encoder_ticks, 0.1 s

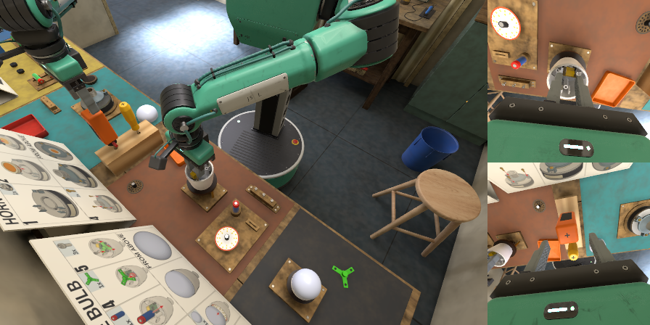R joints 99 34 -87 71 -85 99 -129, 717 -256 256, 0 1 -100, -25 -97 -1, 70. L joints 105 10 -117 66 113 -74 35, 711 42 143, 0 0 -100, -25 -97 0, 23. Torso joints 595. Base. Camera 958 278 657, -52 -21 -83, -43 90 3
3172,2439,1054,2852,1077,3177,582,70,3240,2165,718,2803,3339,1204,2443,23,595,0,0,2048

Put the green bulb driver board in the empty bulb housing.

3172,2439,1054,2852,1076,3177,582,70,3236,2164,710,2804,3339,1214,2442,0,595,0,0,2048
